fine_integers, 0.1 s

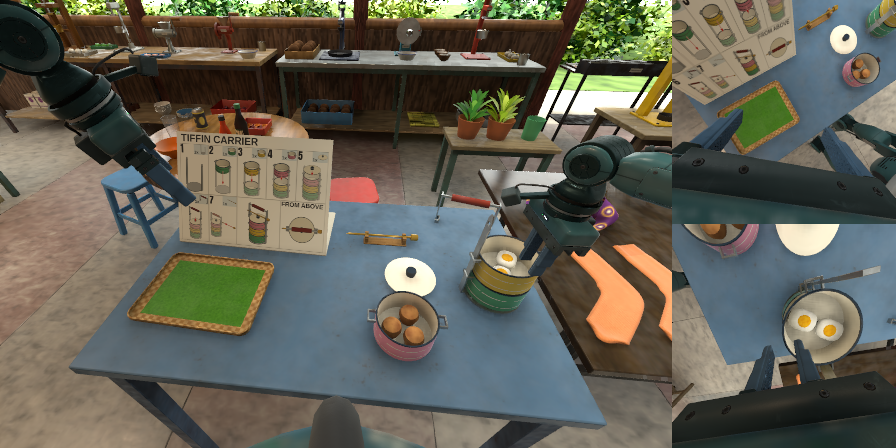R 481 -365 987, 0 0 -100, 100 -5 0, 29. L 501 255 1152, 23 -31 -92, -77 -64 1, 109. Base. Head 0 40. Camera 114 0 1388, 77 0 -64, 0 -100 0
48125,-36500,98732,-22775,-21626,-10,2854,50144,25527,115181,26391,-12383,5182,10949,0,0,0,13,6983

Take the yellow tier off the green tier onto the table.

48125,-36369,97932,-22912,-21756,274,2854,50143,25532,115162,26391,-12385,5183,10949,10,-26,-4,29,6977
